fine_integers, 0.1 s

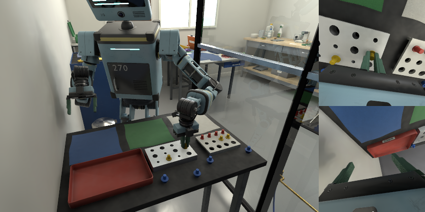R 432 -141 201, 63 22 -75, -34 94 -1, 110. L 429 369 49, -1 0 -100, -50 86 0, 12. Base. Camera 1165 374 629, -88 -15 -45, -17 99 -2
43153,-14138,20103,-4141,23819,1489,11000,42909,36859,4945,8198,-30256,-17,1237,0,0,0

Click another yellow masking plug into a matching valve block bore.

43279,-14075,20111,-4143,23826,1481,11000,42912,36861,3745,8198,-30232,-5,824,2,-3,-1
